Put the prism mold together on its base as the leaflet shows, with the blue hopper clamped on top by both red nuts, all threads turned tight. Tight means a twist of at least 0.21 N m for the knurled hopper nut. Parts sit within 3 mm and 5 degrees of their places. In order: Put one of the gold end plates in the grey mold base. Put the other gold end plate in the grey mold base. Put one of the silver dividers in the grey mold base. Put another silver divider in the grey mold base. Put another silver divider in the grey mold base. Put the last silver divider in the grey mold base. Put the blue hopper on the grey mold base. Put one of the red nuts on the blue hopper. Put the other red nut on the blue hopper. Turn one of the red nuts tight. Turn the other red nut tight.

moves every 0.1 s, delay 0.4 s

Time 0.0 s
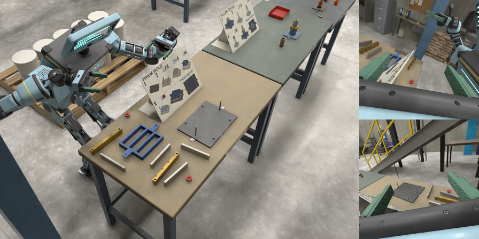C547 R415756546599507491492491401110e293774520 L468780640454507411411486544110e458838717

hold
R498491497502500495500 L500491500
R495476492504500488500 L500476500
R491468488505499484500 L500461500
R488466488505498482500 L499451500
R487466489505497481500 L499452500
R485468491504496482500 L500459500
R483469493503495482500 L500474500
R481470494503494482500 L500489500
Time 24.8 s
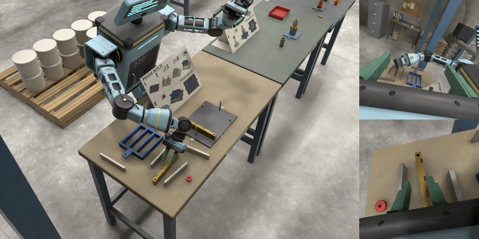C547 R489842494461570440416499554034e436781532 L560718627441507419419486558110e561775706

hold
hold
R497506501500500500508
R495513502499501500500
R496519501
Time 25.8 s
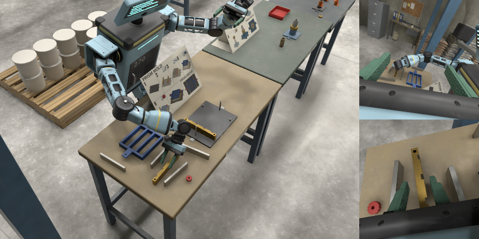C547 R487848494460569440416499555042e436783533 L561718627441507419419486558110e561775706

hold
R500500500
R500500500500500500467
hold
R500500500
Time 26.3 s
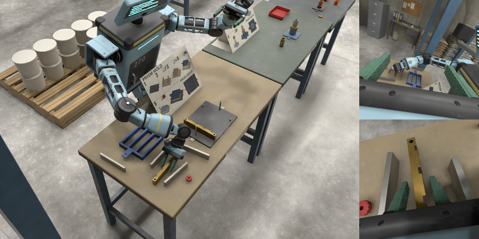C547 R487855494461569440416500555042e437788534 L561718627441507419419486558110e561775706

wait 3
R501498500
R501487500
R501473500
R502453501499499500500
R504443507499498500500
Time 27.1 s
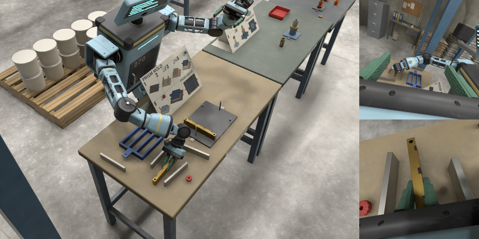C547 R487855494460569440416499555018e437788534 L561718627441507419419486558110e561775706

R512445517500494500500
R520454526500489501500e504473498
R528468535499485501500e511475502
R532480541499482500500e515483505
R534490545500481500500e518493507
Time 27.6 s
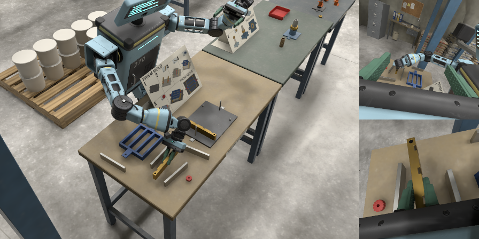C547 R488839495462570439415500553018e434780531 L561718626441507419419486558110e561775706

R534494544500481500500e520497509
R534497544499481500500e521498511
R534496544499481500500e522497513
R534497545500481500500e523498514
R534498545500481500500e523499514
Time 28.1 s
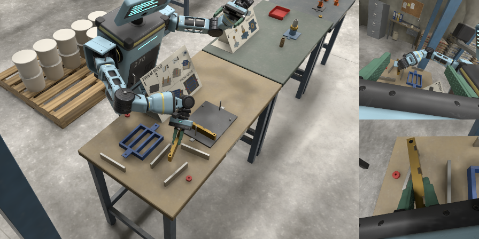C547 R502825514481570431404499526018e439770532 L561718626441507419419486558110e561775706

R534498545500481500500e523499516
R533497545500481500500e523498517
R533496546499481499500e522497518
R532498546499481499500e522499519
R533496546500481500500e521498521
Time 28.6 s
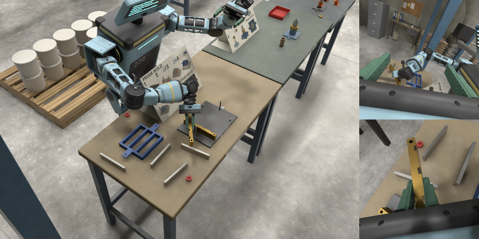C547 R521825539507570429401499490018e451770539 L561718626441507419419486558110e561775706

R533496546500481500500e521498522
R533498547500481499500e520499522
R532500547500481500500e519501523
R532504546500481500500e518503524
R531512544500482499500e517508525
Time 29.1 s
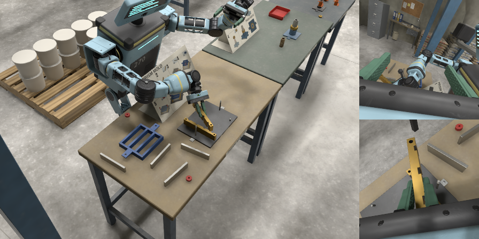C547 R539825564532570436411499455018e463769550 L561718626441507419419486558110e561775706

R524527537500485499500e514517523
R518536528500489499500e510522521
R510537516500494500500e506522516
R503529506500497500500e503517510
R499515501e500509503
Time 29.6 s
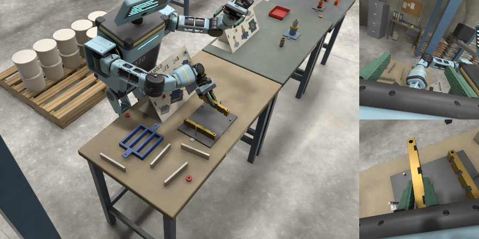C547 R556829589552570452432499426018e473771563 L561718627441507419419486558110e561775706

Re500502501
hold
hold
R499498500499500499500
hold
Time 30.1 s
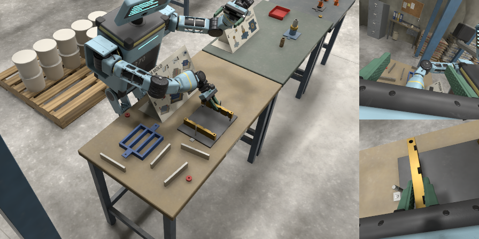C547 R562846598558570458442500419018e476781570 L561718626441507419419486558110e561775706

R499499500
R499501500
R499504500500500499500
R499505500
R499506500
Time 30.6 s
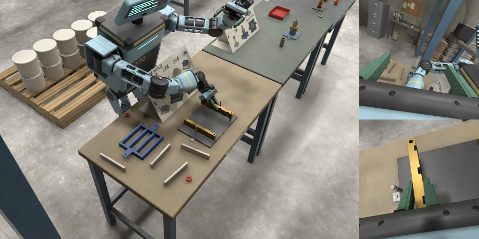C547 R562846597558570458442500419018e476781570 L561718626441507419419486558110e561775706

R499509501
R499509501
hold
hold
hold
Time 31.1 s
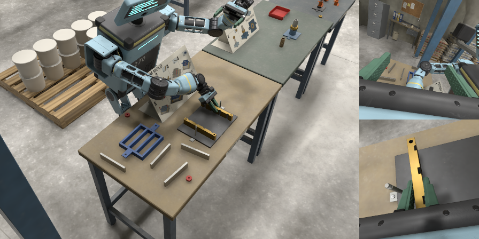C547 R562850597558570458442500419018e476784571 L561718626441507419419486558110e561775706

R500501500500500500516
hold
hold
hold
R499495500
R499484500
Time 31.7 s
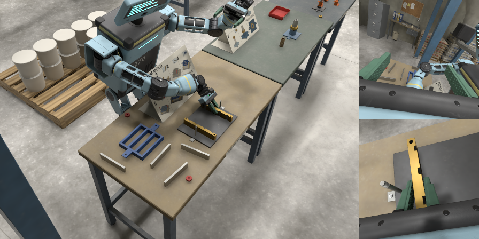C547 R562852597558570458441500419028e476785572 L561718627441507419419486558110e561775706

R497473494
R492466484500499500500e493475477
R487469471500498500500e485474467
R481481459500498500500e476481461
R478491452500498500500
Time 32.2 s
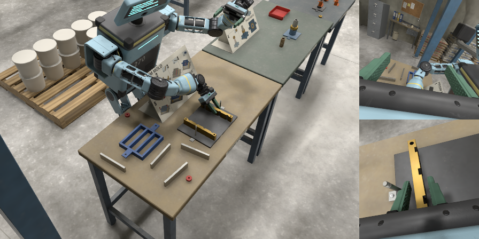C547 R562849597558570458442500419034e475784571 L561718627441507419419486558110e561775706

R477496450500497500500
R477498450500497500500
R477498450500497500500e463491468
R477498450500497500500e463490472
R477499450500497501500e461492475
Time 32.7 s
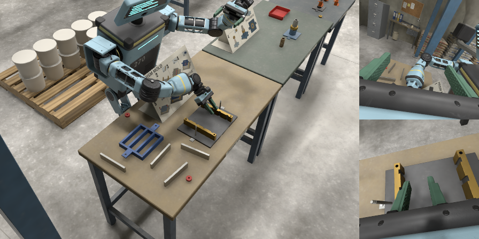C547 R554837580560569460444500417034e466773553 L561718627441507419419486558110e561775706

R477500451500497501500e461494478
R477499451500497500500e462494481
R477502451500497500500e463496484
R477506451500497500500e465498487
R481511460500498500500e474502492
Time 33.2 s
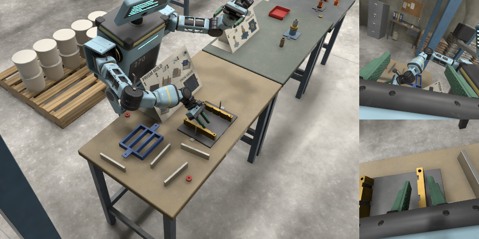C547 R542836552562570463449500414034e445769535 L561718627441507419419486557110e561775706

R488516474500499500500e486506496
R495513487
R498507496
hold
hold
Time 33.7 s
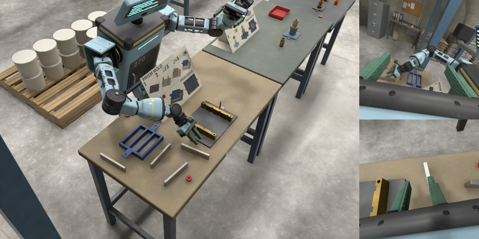C547 R531838528563570467454500411034e426768527 L561718627441507419419486557110e561775706

hold
R500517499500500500503
R500532499
R500532499
R501521499e505512503
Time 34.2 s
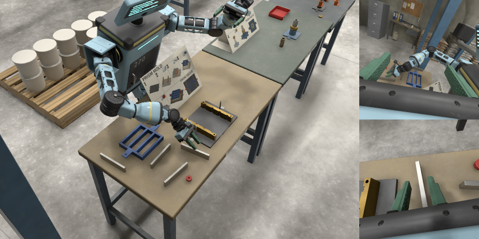C547 R529842523564570467454500411034e425770527 L561718627441507419419486558110e561775706

R500512500
hold
hold
hold
R500500500500500500463
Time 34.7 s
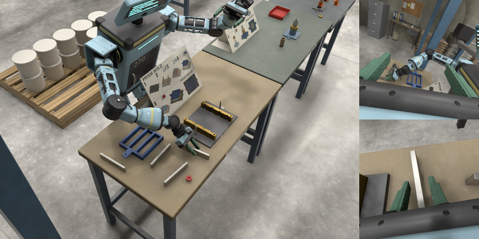C547 R529855523564570467454500411037e427778528 L561718626441507419419486557110e561775706

hold
hold
hold
hold
hold
R499498500
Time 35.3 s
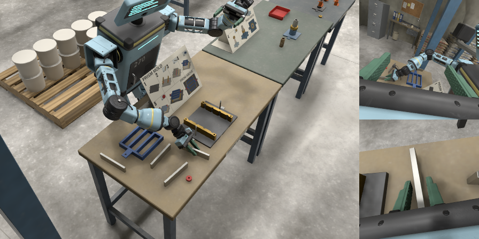C547 R529855523564570467454500411022e427778528 L561718627441507419419486558110e561775706

R500487500
R500472500
R503453501e494471496
R503444503500498500500e494465497
R511443505500494500500e498465499
R519450507500489499500e505468502
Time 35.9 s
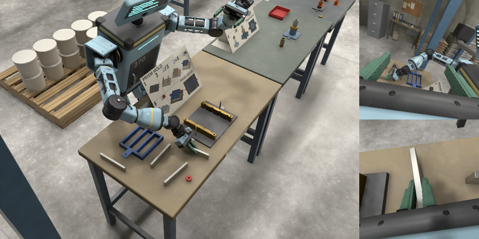C547 R529853523563570467454500411012e427777528 L561718626441507419419486558110e561775706

R528466509500485499500
R532479510500482499500
R531490513500481500500
R529492514499481499500
R526493516499481499500
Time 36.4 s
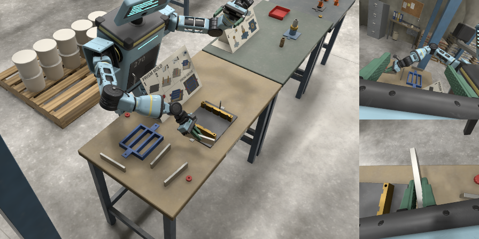C547 R535826525567570475465500406012e425760527 L561718626441507419419486558110e561775706

R522495518499482499500e514518504
R518496521500482499500e511526502
R515498522500481500500e512523504
R513498525499480499500e514519506
R511498528499480499500
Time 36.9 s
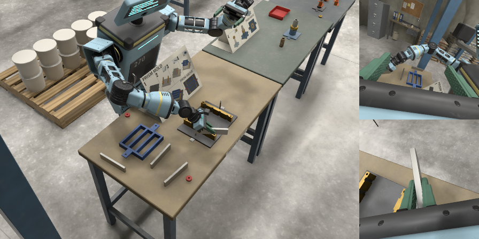C547 R549822532571570498497500400012e437757532 L561718626441507419419486558110e561775706

R507500530500481500500
R504501532500481500500
R501501534500481499500
R498502536500481499500
R495503538500481500500
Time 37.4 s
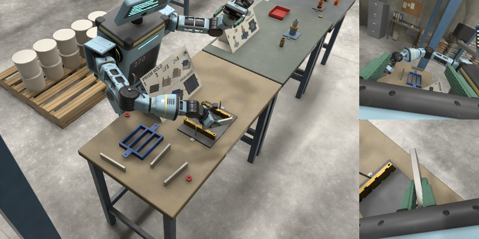C547 R557822545568570523533500406012e444768535 L561718627441507419419486558110e561775706

R493505539500481500500
R491516538500482500500
R492528535500484500500
R494533522500490500500
R497529510500495500500
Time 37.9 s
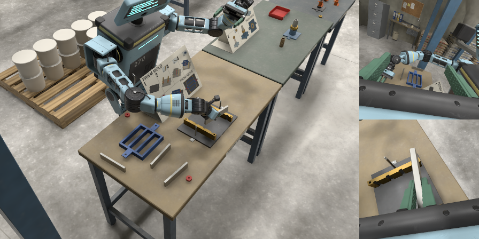C547 R557824566553570548567500426012e450775539 L561718626441507419419486558110e561775706

R499517502
R499505501
hold
hold
R500500499498500501500
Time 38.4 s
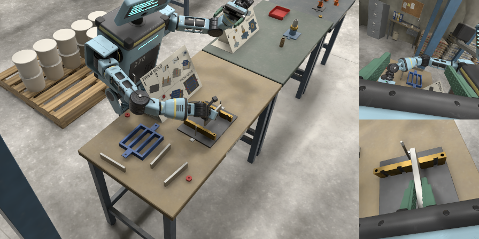C547 R554838579542570558581500442012e454784544 L561718626441507419419486558110e561775706

R499503498496500503500
R499506499497500502500
R499508500
R500505501
R502501502
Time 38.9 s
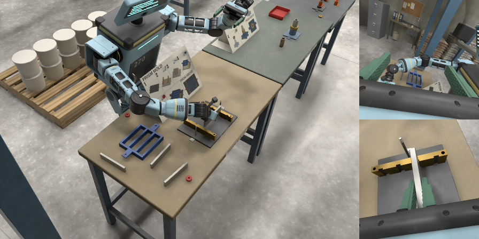C547 R553839579541571557581500442012e454785545 L561718626441507419419486558110e561775706

R501502502502500498500
R499505500504500497500
R499504498
R500500499501501499500
hold
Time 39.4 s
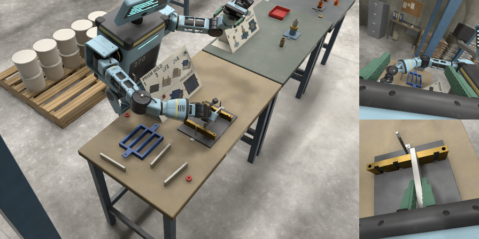C547 R554843580540573555581499442012e456785546 L561718626441507419419486558110e561775706

hold
R500507499
R499516499
R499519499
R500514498
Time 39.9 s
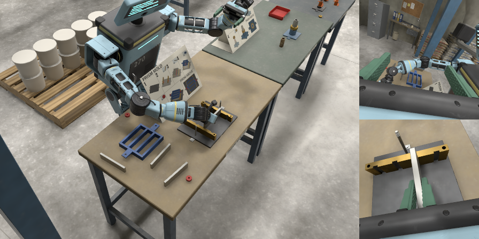C547 R554845579542570558581499441012e455788546 L561718627441507419419486558110e561775706

R500507499
hold
hold
hold
R500501499500500500524
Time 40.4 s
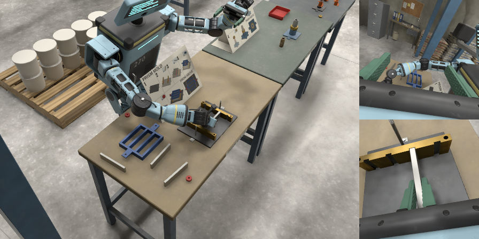C547 R554852579542569558581500441012e455793548 L561718627441507419419486557110e561775706

hold
hold
hold
R499495500
R500485500
R497473495500502500500e493481486
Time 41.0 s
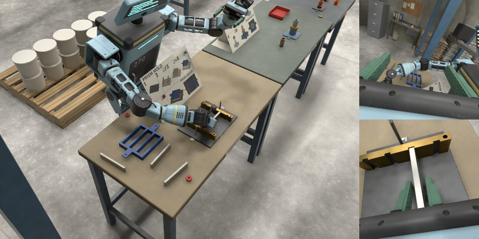C547 R554852579543569558581500441033e455793549 L561718627441507419419486558110e561775706

R491465485500505500500
R485468471501510499500
R479480460502513499500
R476490453502515498500
R476494451502516498500
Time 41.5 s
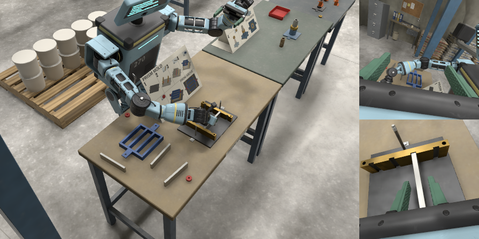C547 R553846578543570557580500440036e454789546 L561718627441507419419486558110e561775706

R475497451502517498500
R474498451502517498500
R474498451502516498500
R475498450501516498500e467494491
R475499450501517498500e469493493
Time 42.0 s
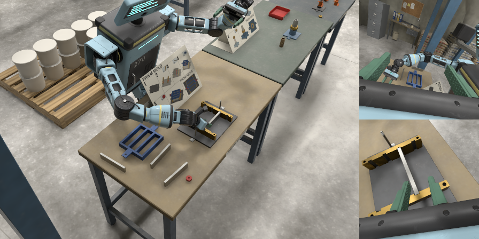C547 R543836556558567546563499422036e435782532 L561718626441507419419486558110e561775706

R474498450501517498500e470495495
R473498450501516498500e471496497
R473499450500516498500
R474502450500517498500
R474505450500517497500
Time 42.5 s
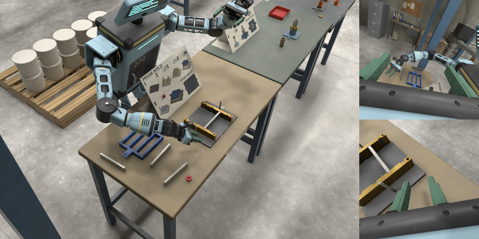C547 R529835529572563527535500406036e415780526 L561718627441507419419486558110e561775706

R478510459500513498500
R485516474500508499500
R494513487500505499500
R498507496
hold
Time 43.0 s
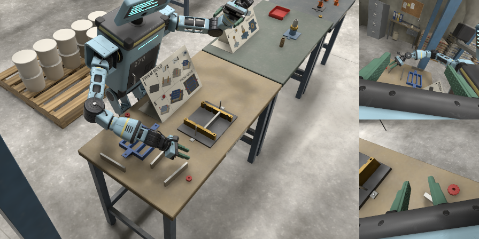C547 R515836501580560503504500400036e402779525 L561718627441507419419486558110e561775706

R500500500
hold
B499501497
B497503487
B495507472
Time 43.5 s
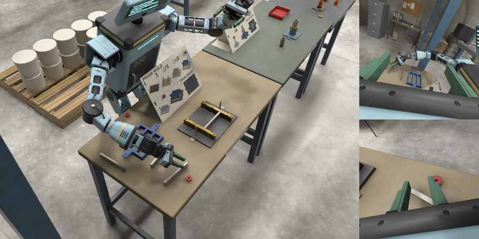C547 R511841494581559497495501400036e400782525 L561718627441507419419486558110e561775706

B492512458
B489515447
B488517438
B487519432
B486520429
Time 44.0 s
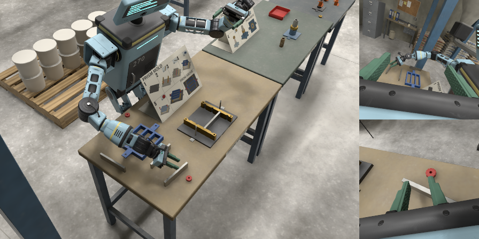C547 R501841492580559492489501401036e394782529 L558718622437507423423486562110e562775702

B486520429
B487519431
B489517437
B490514447
B492511458
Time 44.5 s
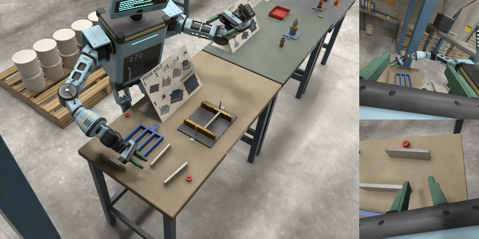C547 R463841492577559474468501405036e365782554 L547718606421507439439486578110e569775682

B494508471
B497504485
hold
hold
hold
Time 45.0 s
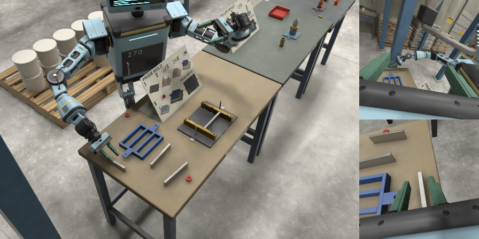C547 R424841501569559457447501415036e343782582 L532718593409507459458486590110e571775663

hold
hold
hold
hold
R500506503
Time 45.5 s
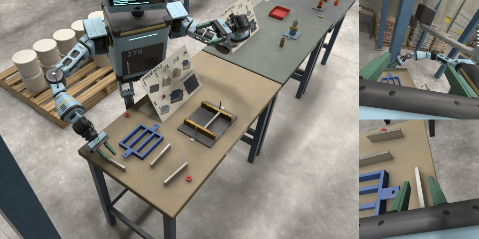C547 R421841502568559456446501416036e341782586 L531718592409507460459486590110e571775660

R501512506500500501500
R500519504
R500522501
R500524500
R500520500499500500500
